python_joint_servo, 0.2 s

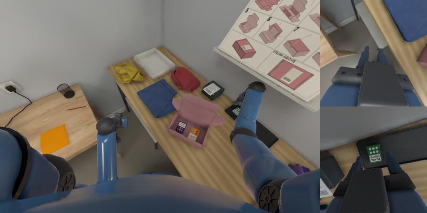R joints 26 38 60 -8 -85 29, 628 -511 79, 14 -22 -97, -82 -57 1, 69. L joints 9 -17 137 5 -85 -8, 430 249 133, 57 0 -82, 0 -100 0, 28. Torso joints 685. Base. Camera 101 6 799, 55 5 -83, 9 -100 0
right.servo_j([0.447, 0.662, 1.054, -0.134, -1.490, 0.513])
right.gripper.move(0.069)
left.servo_j([0.154, -0.295, 2.383, 0.090, -1.483, -0.132])
left.gripper.move(0.028)
torso.move(0.685)
base.move(0.000, 0.000, 0.000)

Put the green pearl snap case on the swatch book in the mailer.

right.servo_j([0.448, 0.659, 1.046, -0.133, -1.475, 0.509])
left.servo_j([0.153, -0.293, 2.381, 0.089, -1.483, -0.131])
